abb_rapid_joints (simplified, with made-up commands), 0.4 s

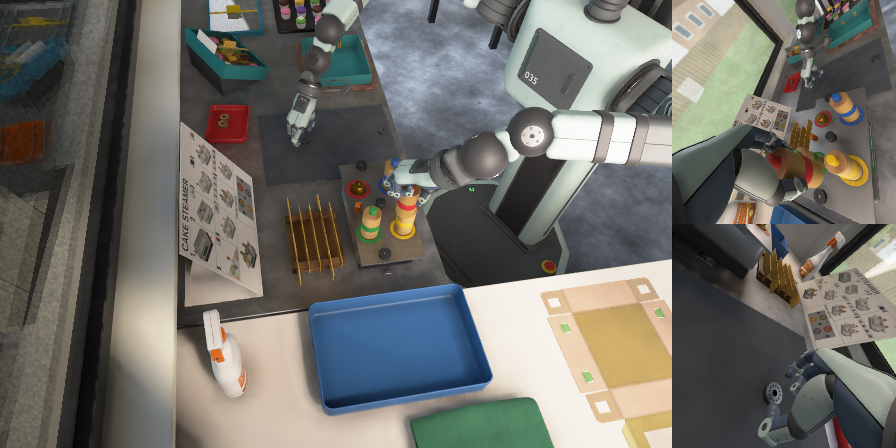R joints 109 63 40 93 20 -6 -87, 523 -345 15, -1 -1 -100, 87 50 -1, 24, tips 13 14 91, 13 65 91, 6 36 62, -8 34 55. L joints 127 30 57 94 34 -25 -73, 538 64 231, 1 0 -100, -47 88 0, 28, tips 13 -18 104, 20 -59 105, 5 -58 105, -9 -36 47. Torso joints 569. Base. Camera 968 436 929, -33 -46 -82, -84 54 4
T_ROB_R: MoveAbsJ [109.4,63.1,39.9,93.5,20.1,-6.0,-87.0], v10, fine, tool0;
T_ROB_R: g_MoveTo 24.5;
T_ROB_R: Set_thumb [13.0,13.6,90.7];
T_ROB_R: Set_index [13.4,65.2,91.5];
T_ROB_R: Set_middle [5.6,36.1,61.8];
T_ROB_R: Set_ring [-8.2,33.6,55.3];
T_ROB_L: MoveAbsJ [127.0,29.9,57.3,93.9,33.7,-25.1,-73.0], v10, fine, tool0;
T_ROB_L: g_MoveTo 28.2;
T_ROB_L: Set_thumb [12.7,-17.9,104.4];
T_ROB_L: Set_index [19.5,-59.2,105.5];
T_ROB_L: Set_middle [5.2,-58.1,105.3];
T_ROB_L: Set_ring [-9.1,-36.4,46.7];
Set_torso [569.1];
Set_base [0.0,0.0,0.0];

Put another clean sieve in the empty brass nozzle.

T_ROB_R: MoveAbsJ [106.4,61.8,39.5,91.4,17.1,-6.5,-87.5], v40, fine, tool0;
T_ROB_R: g_MoveTo 16.4;
T_ROB_R: Set_thumb [14.0,17.0,90.7];
T_ROB_R: Set_index [14.1,56.5,91.5];
T_ROB_R: Set_middle [5.6,36.6,61.3];
T_ROB_R: Set_ring [-8.3,33.7,54.8];
T_ROB_L: g_MoveTo 12.9;
T_ROB_L: Set_thumb [15.3,-45.9,95.4];
T_ROB_L: Set_index [17.4,-41.4,99.6];
T_ROB_L: Set_middle [5.1,-47.1,101.6];
T_ROB_L: Set_ring [-9.1,-36.5,46.8];
